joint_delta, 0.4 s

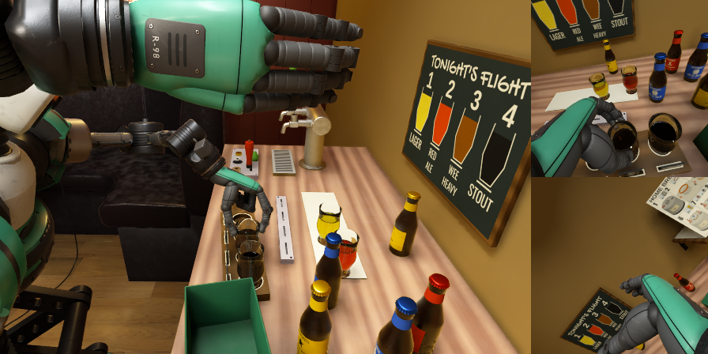R joints 50 98 23 129 72 -62 140, 497 -276 488, 79 61 -4, 61 -79 -6, 96, tips 15 -12 123, 21 106 124, 4 106 125, -13 107 122, -28 104 102. L joints 91 36 -65 120 51 -80 85, 534 -28 93, -1 -42 -91, -100 1 1, 42, tips 14 -16 124, 24 -73 125, 6 -73 125, -10 -43 56, -22 -41 51. Torso joints 98. Base. Camera 375 -580 509, 29 84 -46, 95 -32 3

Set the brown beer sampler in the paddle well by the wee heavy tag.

L497500499501497502501485t501481496i499511498m500509498r500500500l500500500 B500500500
